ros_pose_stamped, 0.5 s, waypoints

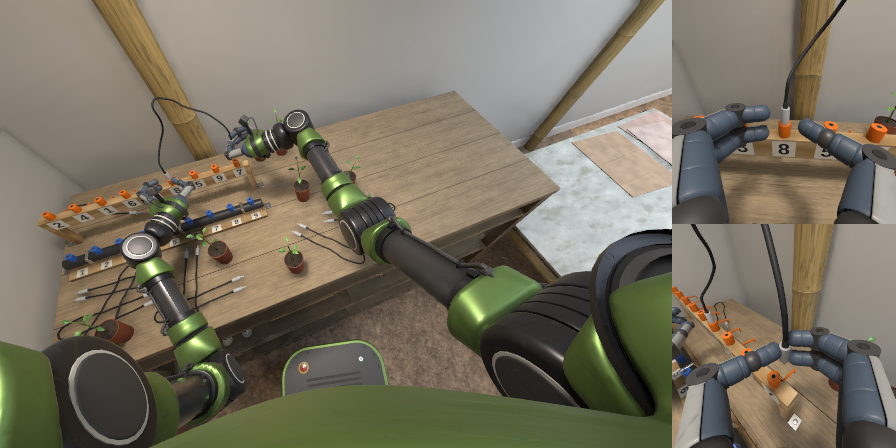R 746 228 1070, 53 80 -28, 84 -53 7, 5, tips 0 -11 128, 12 11 130, -12 11 130. L 645 415 1035, 95 32 -6, 31 -95 -8, 27, tips 0 23 129, 12 -22 131, -12 -22 130. Base. Camera 102 -8 1608, 50 -7 -86, -13 -99 0
right_pose: {position: {x: 0.7456, y: 0.2276, z: 1.0704}, orientation: {x: -0.692, y: -0.405, z: -0.536, w: 0.264}}
right_gripper: {position: 0.0046}
right_thumb: {thumb_x: 0.0000, thumb_y: -0.0107, thumb_z: 0.1276}
right_index: {index_x: 0.0115, index_y: 0.0108, index_z: 0.1303}
right_middle: {middle_x: -0.0115, middle_y: 0.0111, middle_z: 0.1305}
left_pose: {position: {x: 0.6455, y: 0.4145, z: 1.0354}, orientation: {x: -0.721, y: -0.087, z: -0.673, w: 0.137}}
left_gripper: {position: 0.0274}
left_thumb: {thumb_x: 0.0000, thumb_y: 0.0228, thumb_z: 0.1294}
left_index: {index_x: 0.0115, index_y: -0.0216, index_z: 0.1306}
left_middle: {middle_x: -0.0115, middle_y: -0.0219, middle_z: 0.1303}
base: {forward: 0.0000, left: 0.0000, turn_left: 0.000}

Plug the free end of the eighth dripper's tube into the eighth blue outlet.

right_pose: {position: {x: 0.6399, y: 0.2732, z: 1.0225}, orientation: {x: -0.701, y: -0.425, z: -0.517, w: 0.245}}
right_gripper: {position: 0.0000}
right_thumb: {thumb_x: 0.0000, thumb_y: -0.0027, thumb_z: 0.1227}
right_index: {index_x: 0.0115, index_y: 0.0034, index_z: 0.1263}
right_middle: {middle_x: -0.0115, middle_y: 0.0041, middle_z: 0.1265}
left_pose: {position: {x: 0.6179, y: 0.4450, z: 1.0477}, orientation: {x: -0.720, y: -0.087, z: -0.674, w: 0.141}}
left_gripper: {position: 0.0272}
left_thumb: {thumb_x: 0.0000, thumb_y: 0.0233, thumb_z: 0.1295}
left_index: {index_x: 0.0115, index_y: -0.0213, index_z: 0.1305}
left_middle: {middle_x: -0.0115, middle_y: -0.0225, middle_z: 0.1306}
